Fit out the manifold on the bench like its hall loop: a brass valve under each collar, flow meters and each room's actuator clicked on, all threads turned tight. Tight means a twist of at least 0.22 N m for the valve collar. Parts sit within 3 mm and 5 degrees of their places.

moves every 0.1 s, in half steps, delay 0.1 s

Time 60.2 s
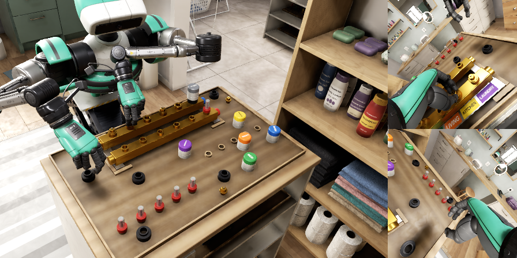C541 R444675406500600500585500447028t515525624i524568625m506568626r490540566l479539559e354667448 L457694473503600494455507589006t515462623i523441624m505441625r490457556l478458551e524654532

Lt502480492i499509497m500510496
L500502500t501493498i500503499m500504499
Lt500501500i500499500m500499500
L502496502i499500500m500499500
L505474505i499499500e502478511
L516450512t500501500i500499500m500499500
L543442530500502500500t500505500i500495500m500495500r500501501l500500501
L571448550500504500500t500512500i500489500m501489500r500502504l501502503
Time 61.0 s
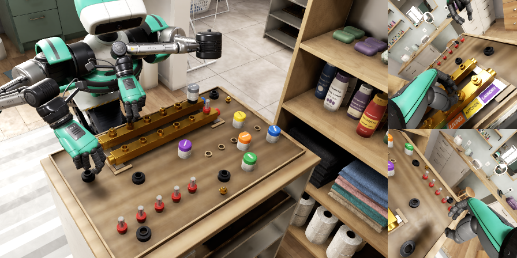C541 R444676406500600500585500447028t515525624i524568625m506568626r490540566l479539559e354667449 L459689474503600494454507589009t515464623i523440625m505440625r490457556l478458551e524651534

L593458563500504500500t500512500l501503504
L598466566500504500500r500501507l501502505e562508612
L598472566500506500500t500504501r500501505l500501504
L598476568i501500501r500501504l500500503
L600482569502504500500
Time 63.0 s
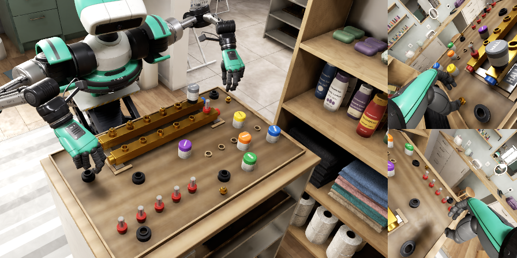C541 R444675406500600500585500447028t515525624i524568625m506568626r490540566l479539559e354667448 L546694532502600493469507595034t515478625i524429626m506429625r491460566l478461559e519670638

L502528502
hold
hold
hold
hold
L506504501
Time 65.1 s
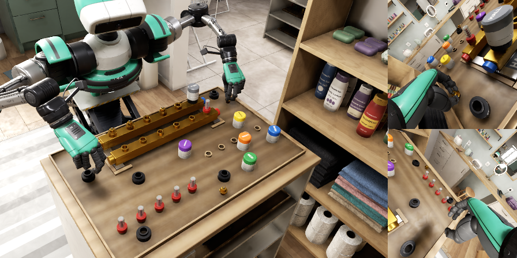C541 R444675406500600500585500447028t515525624i524568625m506568626r490540566l479539559e354666449 L549707533503600493470507595009t515465624i523442625m507442624r491460565l478461558e517669640

L500508500r500500497l501499498
Lt502482494m500508497r500500497l501500498
Ll500500498
Lr499500497l500500498
hold
L498494500r500499497l500499498
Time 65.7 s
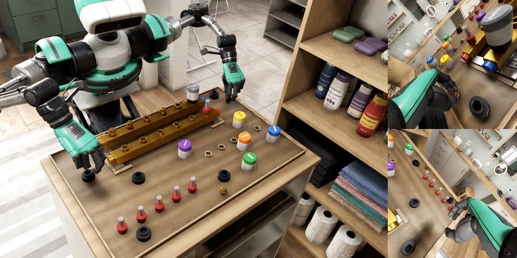C541 R444675406500600500585500447028t515525624i524568625m506568626r490540566l479539559e354666449 L549707533503600493470507595008t515464624i523442625m506442624r490460559l479460554e517669640

L496472499500504502500
L486442491500508500500
L469422483500514500500t501483493r499499499l500499498
L451416473500518500500
L440418466500520500500
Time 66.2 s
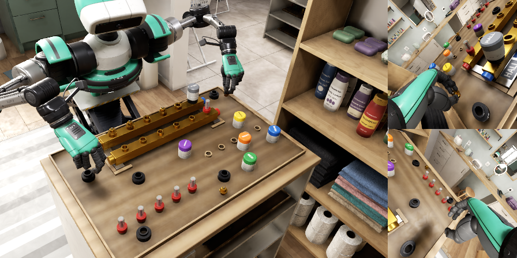C541 R444675406500600500585500447028t515525624i524568625m506568626r490540566l479539559e354666449 L545695530502600493476507597008t515464623i523442625m506441625r490459557l478459551e519669638

L433424461500520500500r500499499
L427430458500520500500
L423436457500520502500
L420442454500518502500
L416452453500518500500
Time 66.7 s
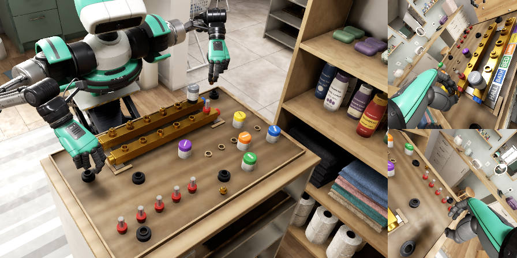C541 R444675406500600500585500447028t515525624i524568625m506568626r490540566l479539559e354666449 L527676521500600493493507599007t515464623i523442625m506441625r490458556l478458551e531668626

L413464450500520500500
L411484450500520500500e542480411
L411510448500520502500e531484421
L423540457500518502500e519490443
L445566470500518500500
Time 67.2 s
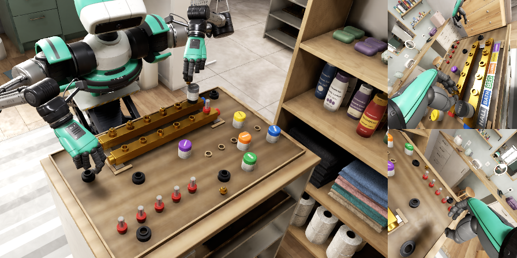C541 R444675406500600500585500447028t515525624i524568625m506568626r490540566l479539559e354666449 L505671508499600493510507599007t515464623i523442625m506441625r490458556l478458551e542665605

L469574483500514500500
L485570493500512502500
L495554497500508502500
L498540500498506500500
L500526500
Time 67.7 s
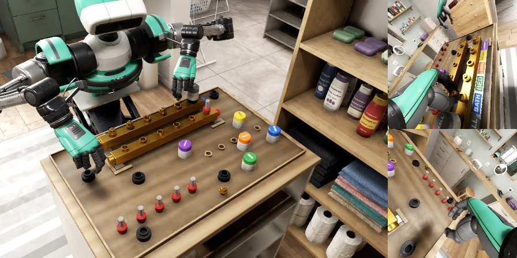C541 R444675406500600500585500447028t515525624i524568625m506568626r490540566l479539559e354667448 L498687505498600494520507598007t515464623i523442625m506441625r490458556l478458551e543668603

L500512500500502500500
hold
hold
hold
Lt500484494i499510496r500499500
hold
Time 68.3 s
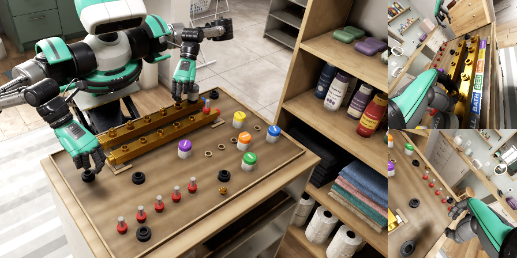C541 R444675406500600500585500447028t515525624i524568625m506568626r490540566l479539559e354667448 L498689505498600493521507597007t515464623i523442625m506441625r490458556l478458551e542669603

hold
L500506502
L498510502
L498514502
L500514502
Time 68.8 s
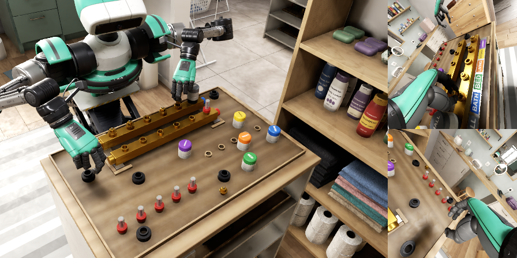C541 R444675406500600500585500447028t515525624i524568625m506568626r490540566l479539559e354667448 L498689505498600493521507597007t514464623i524443625m506441625r490457556l478458551e542669604

L500516502
L500518500
hold
Lt503484494m499509496
L500514500
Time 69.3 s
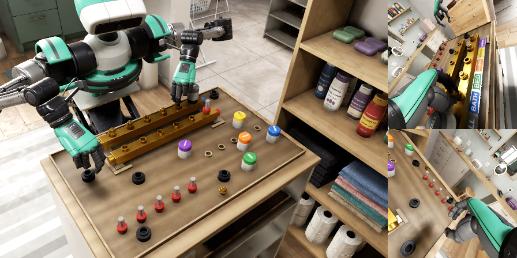C541 R444675406500600500585500447028t515525624i524568625m506568626r490540566l479539559e354667449 L498691505498600493521507597007t513464623i524443624m506441625r490457556l478458551e542670605

hold
hold
L500510500
L502508498
Lt504484494
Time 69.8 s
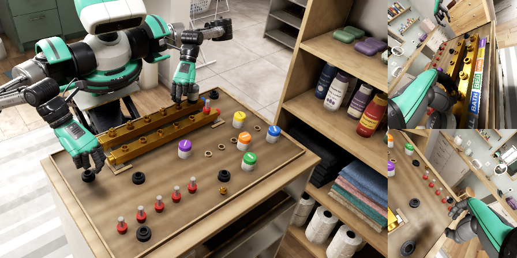C541 R444675406500600500585500447028t515525624i524568625m506568626r490540566l479539559e354667448 L498691505498600493521507597007t513464623i524443624m505441625r490457556l478458551e542670605

L504506501
L501506504
hold
L497506505
hold
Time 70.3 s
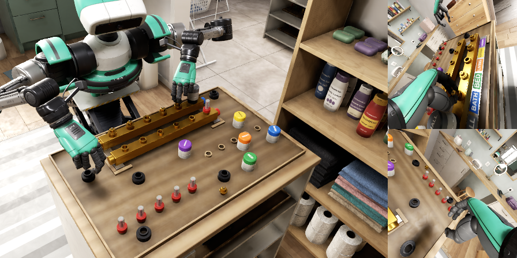C541 R444675406500600500585500447028t515525624i524568625m506568626r490540566l479539559e354667448 L498691505498600493521507597007t514463623i524442625m505442625r490457556l478458551e542670605

L495508503
L496508501
L496508499
L497508497
L499508496
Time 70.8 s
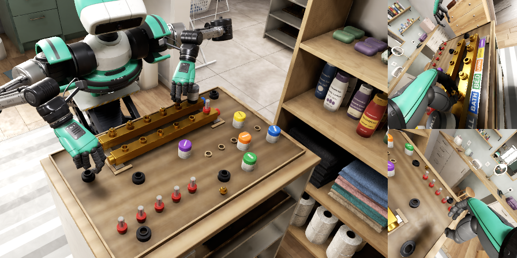C541 R444675406500600500585500447028t515525624i524568625m506568626r490540566l479539559e354667448 L498691505498600493521507597007t514464623i524442625m505442624r490457556l478458551e542670605

L501508496t504484494i497510496
L503508497
L504508499
L502508500
L500508502
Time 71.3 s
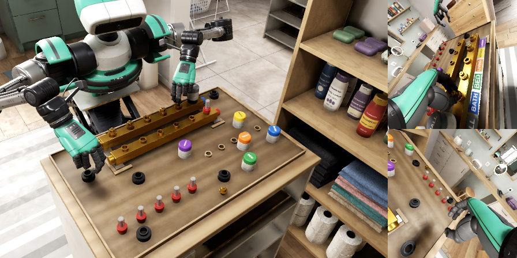C541 R444675406500600500585500447028t515525624i524568625m506568626r490540566l479539559e354667449 L498691505498600493521507597007t515464623i524442625m505442625r490457556l478458551e542670604

L500510502
L500514502
hold
hold
hold
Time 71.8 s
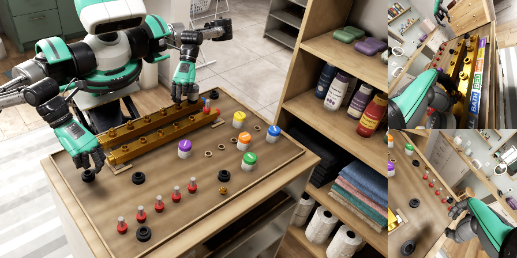C541 R444675406500600500585500447028t515525624i524568625m506568626r490540566l479539559e354667448 L498691505498600492521508597007t515464623i523442625m505442624r490457556l478458551e542670605

L502510498
L505508497
L504506499
L505506503
L503506507
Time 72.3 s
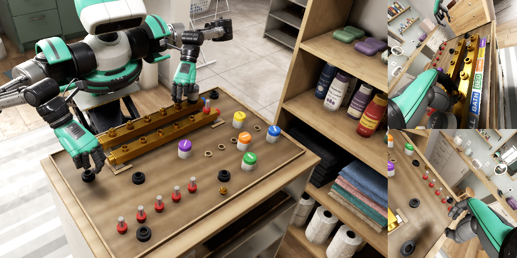C541 R444675406500600500585500447028t515525624i524568625m506568626r490540566l479539559e354667448 L498691505498600493521507597007t516464623i524442625m505442624r490457556l478458551e542670604

L500506508t501484495i498512496
L496506507
L494506507
L493506505
L491508502
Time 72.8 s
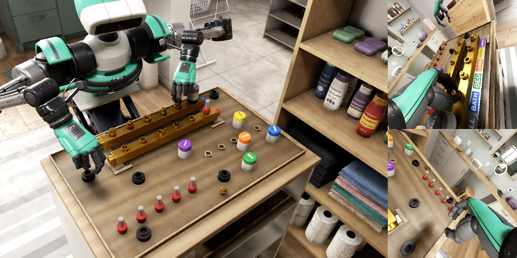C541 R444675406500600500585500447028t515525624i524568625m506568626r490540566l479539559e354667448 L498691505498600493521508597007t515463623i524442625m505442624r490457556l478458551e542670605

L494508501
L494508499
L498508498
L501506496
L503506497
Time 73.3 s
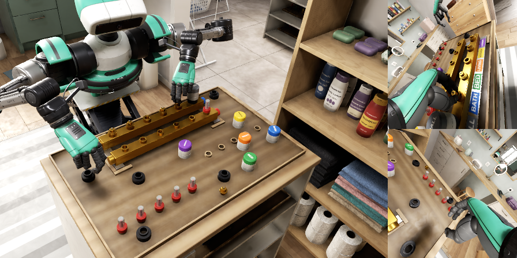C541 R444675406500600500585500447028t515525624i524568625m506568626r490540566l479539559e354667448 L498692505499600493521507597006t514464624i524443625m505442624r490457556l478458551e542670604

L504504499
L502504502
L499504504
L499508504
L499510504t503486495i497510496m501507498
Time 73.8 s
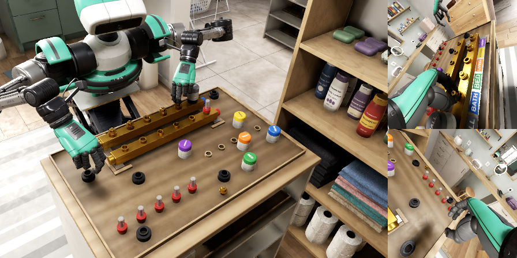C541 R444675406500600500585500447028t515525624i524568625m506568626r490540566l479539559e354667448 L498692505498600493521507597006t515464624i524443625m505442624r490457556l478458551e542670604

L499510504t503484494i497511495m501508497
hold
Lm500507497
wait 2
L500514502t504477490i497515494m500511495
L500522502t504475489i497516493m500512495
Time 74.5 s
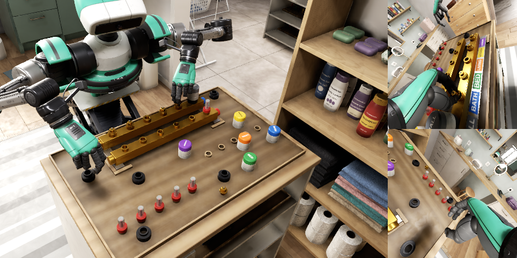C541 R444675406500600500585500447028t515525624i524568625m506568626r490540566l479539559e354667448 L498692505499600493521507597007t515464624i523443625m506442625r490457556l478458551e542670605

L499526504
L499530504
L499536504
L499542504t504474488i498513495m499513494
L499536504
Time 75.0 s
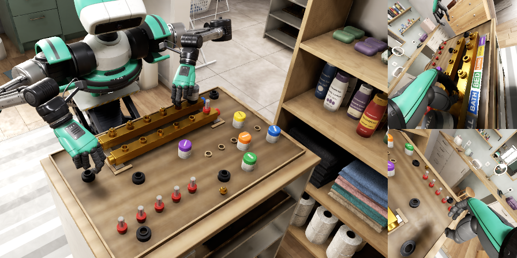C541 R444675406500600500585500447028t515525624i524568625m506568626r490540566l479539559e354667449 L498694505499600491521509597006t515463623i523443625m507442624r490457556l478458551e542671606

hold
hold
hold
hold
L500522502
L500510502
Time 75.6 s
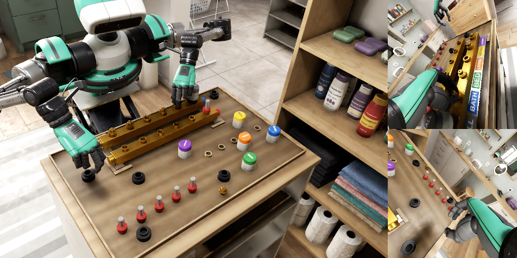C541 R443675406500600500585500447028t515525624i524568625m506568626r490540566l479539559e354667449 L498694505499600491521509597006t515463623i524443624m506442624r490457556l478458551e541671606

L498502502
L498500502
L497498503
Lt503476489i497512495
Lt503478490i497512495m499512494
L498500502
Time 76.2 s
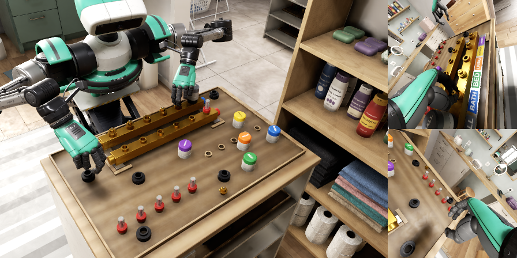C541 R444675406500600500585500447028t515525624i524568625m506568626r490540566l479539559e354667448 L498694505498600493521507597006t515463623i524442625m506441625r490457556l478458551e542671605

Lt503480491i498511495
Lt502489496i499506498m500506497
Lt501500500i500500501m501500500
L500502502t500501500i500499500m500499500
Lt500501500i500498500m500498500
Lt500502500m500498500
Lt500503500i499498500m500498500
Lt500508501i500492500m501492500r500502503l500501503
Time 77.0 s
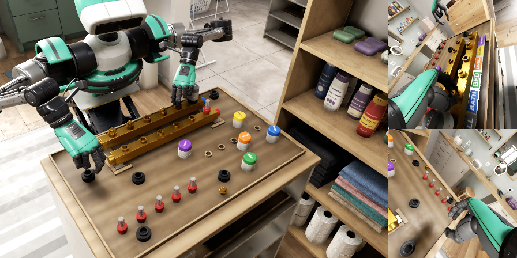C541 R444675406500600500585500447028t515525624i524568625m506568626r490540566l479539559e354667448 L498694505498600493521507597011t515465623i524440625m506438625r490457556l478458551e542671605

Lt500508501i499492500m501491500r500503504
Lm501494500r500502506l501502506
L500502500i500498500m500499500l500501503
Lm500502500
Lr500500502l500500502
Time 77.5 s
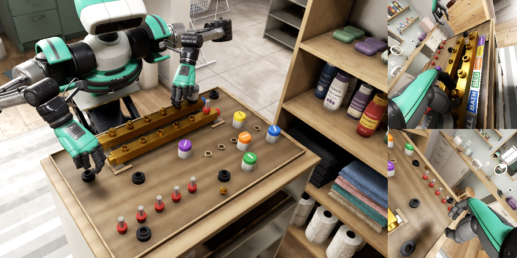C541 R444675406500600500585500447028t515525624i524568625m506568626r490540566l479539559e354667449 L498694505498600493521507597028t514474624i523432625m507430625r490460562l478460556e542671605

Lr500500502
Lr500500502
L500488498t501504500i500497500m500497500r500500502l501500502
L501464494500498500500e506482483
L512454472500494500500
L526464436500488500500t500501500
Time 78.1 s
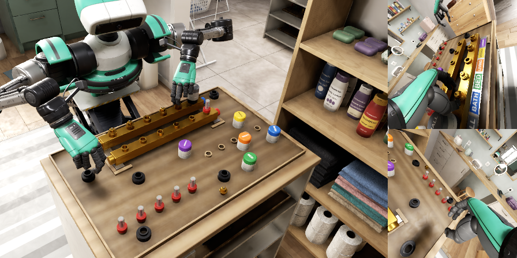C541 R444675406500600500585500447028t515525624i524568625m506568626r490540566l479539559e354667448 L499689504498600493520507598033t515477624i524429625m507429625r490460566l479460559e542670604

L538482408500484500500
L545494395500482500500
L545500395498482500500
L545504395498482500500
L545508395498482500500e496490415
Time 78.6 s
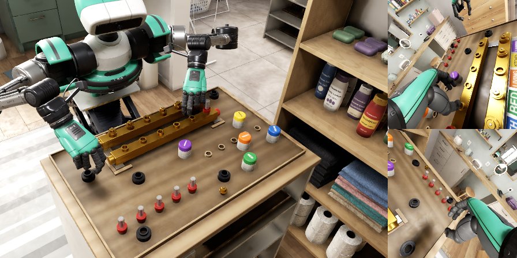C541 R444675406500600500585500447028t515525624i524568625m506568626r490540566l479539559e354667448 L508685481499600493507507600034t515478624i524429625m507429625r490460566l479460559e546668583

L545512395498484498500e491488418
L545512395498484498500e486490415
L545514395498482498500e481494416
L545516395498482500500e475494415
L545518395498482500500e471492418
